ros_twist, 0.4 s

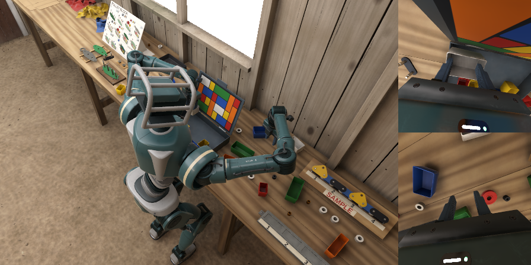R 524 -236 106, 5 -1 -100, -16 -99 0, 42. L 390 229 102, 0 1 -100, 0 -100 -1, 53. Base. Camera -382 -656 1274, 44 46 -77, 73 -68 1

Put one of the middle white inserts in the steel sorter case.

right_twist: {linear: {x: 0.231, y: -0.158, z: -0.025}, angular: {x: -0.08, y: -0.45, z: -0.11}}
right_gripper: {position: 0.042}
left_twist: {linear: {x: 0.000, y: 0.001, z: -0.002}, angular: {x: 0.00, y: 0.00, z: 0.00}}
left_gripper: {position: 0.056}
cmd_vel: {linear: {x: 0.000, y: 0.000}, angular: {z: 0.000}}
